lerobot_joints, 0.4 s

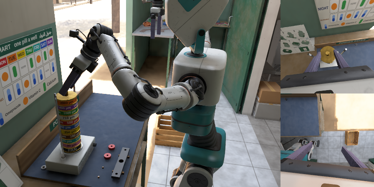R joints 166 52 -138 80 126 -115 17, 373 -414 1279, 0 0 -100, 0 -100 0, 128. L joints 135 70 -102 110 89 -91 48, 493 374 1210, 56 10 -82, 17 -99 0, 56. Torso joints 386. Base. Camera -41 1078 1596, 29 -86 -43, -94 -33 3
{"right_j1.pos": 165.8, "right_j2.pos": 52.5, "right_j3.pos": -138.0, "right_j4.pos": 80.4, "right_j5.pos": 125.6, "right_j6.pos": -115.1, "right_j7.pos": 17.4, "right_grip.pos": 100, "left_j1.pos": 135.3, "left_j2.pos": 69.9, "left_j3.pos": -101.6, "left_j4.pos": 110.1, "left_j5.pos": 88.9, "left_j6.pos": -91.1, "left_j7.pos": 48.0, "left_grip.pos": 44, "t1.pos": 385.5, "forward.pos": 0.0, "left.pos": 0.0, "turn_left.pos": 0.0}

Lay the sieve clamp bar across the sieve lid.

{"right_j1.pos": 165.8, "right_j2.pos": 52.4, "right_j3.pos": -138.0, "right_j4.pos": 80.5, "right_j5.pos": 125.7, "right_j6.pos": -115.1, "right_j7.pos": 17.4, "right_grip.pos": 100, "left_j1.pos": 142.9, "left_j2.pos": 65.7, "left_j3.pos": -102.6, "left_j4.pos": 110.8, "left_j5.pos": 100.7, "left_j6.pos": -107.6, "left_j7.pos": 67.6, "left_grip.pos": 44, "t1.pos": 385.5, "forward.pos": -0.1, "left.pos": 0.0, "turn_left.pos": 0.0}
